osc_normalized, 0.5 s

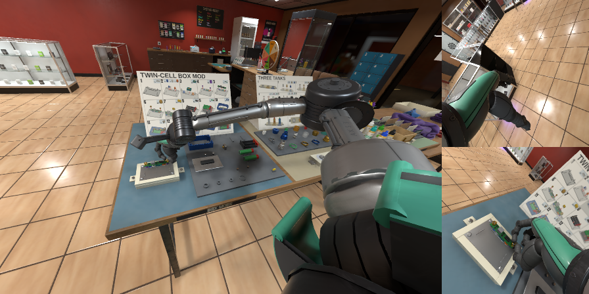R 536 -196 35, 5 1 -100, 100 -4 5, 0, tips 11 40 105, 25 53 108, 6 44 72, -10 40 64, -21 40 58. L 478 359 298, 0 0 -100, -85 -53 0, 96, tips 15 12 123, 21 -106 124, 4 -106 125, -13 -107 122, -28 -104 102. Base. Head -40 30. Camera 131 -59 400, 59 -56 -59, -64 -76 9

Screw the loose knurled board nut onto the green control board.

[0.000, 0.000, 0.000, 0.000, 0.000, 0.000, 1.00, 0.028, -0.004, -0.004, -0.018, 0.007, 0.000, 0.000, 0.000, 0.010, 0.000, 0.000, 0.008, 0.000, 0.000, 0.000, 0.000, 0.000, 0.000, 0.000, 0.000, 0.000, -1.00, 0.000, 0.000, 0.000, 0.000, 0.000, 0.000, 0.000, 0.000, 0.000, 0.000, 0.000, 0.000, 0.000, 0.000, 0.000, 0.000, 0.000, 0.000, 0.000, 0.000]
